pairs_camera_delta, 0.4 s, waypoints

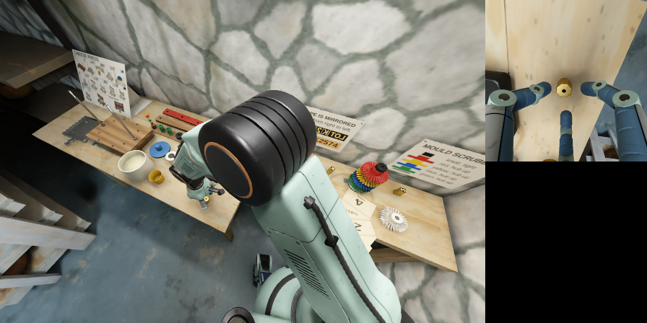R -163 154 692, 1 54 84, -69 61 -38, 46, tips 0 -31 146, 27 15 147, -27 16 147. Base. Camera 717, 0 -54 -84

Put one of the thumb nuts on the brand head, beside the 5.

position x=+1 y=+5 z=+10 rotation rx=-0.2 ry=-0.6 rz=-0.2 grip=+1 thumb thumb_x=+0 thumb_y=+0 thumb_z=+0 index index_x=+1 index_y=+0 index_z=+0 middle middle_x=+0 middle_y=+0 middle_z=+0 | base forward=+0 left=+0 turn_left=+0.0
